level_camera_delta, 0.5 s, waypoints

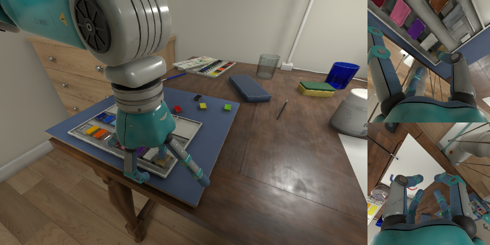R 362 57 9, 0 100 1, -87 -1 48, 34, tips 0 -24 123, 24 0 123, 0 24 123, -24 0 123. L -55 228 182, 1 100 0, 44 -1 90, 37, tips 0 27 125, 96 0 109, 0 -24 123, -96 0 109. Base. Head 29 37. Camera 266, 0 60 80, 100 0 0

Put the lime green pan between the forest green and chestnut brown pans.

R500500500t500500500i500500500m500500500r500500500 L539481548499497500497t500497499i500500500m500500500r500500500 B500500500 E501500
